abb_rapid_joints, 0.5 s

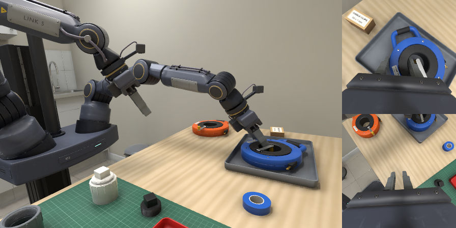R joints -2 27 25 98 -22 40 -16, 515 -29 171, 32 39 -86, 77 -64 -1, 19. L joints -10 78 -13 24 -32 54 49, 803 183 36, 49 26 -83, 50 -86 3, 53. Torso joints 441. Camera 853 -467 277, -49 85 -22, 87 49 -6
T_ROB_R: MoveAbsJ [-1.7,27.4,24.6,98.0,-22.5,39.8,-16.5], vmax, fine, tool0;
T_ROB_R: g_MoveTo 19.4;
T_ROB_L: MoveAbsJ [-10.0,78.4,-12.6,24.2,-31.6,54.4,48.7], vmax, fine, tool0;
T_ROB_L: g_MoveTo 52.9;
Set_torso [441.4];

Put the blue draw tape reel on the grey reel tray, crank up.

T_ROB_L: MoveAbsJ [-9.9,78.9,-12.5,23.2,-31.5,54.9,48.4], vmax, fine, tool0;
T_ROB_L: g_MoveTo 67.9;
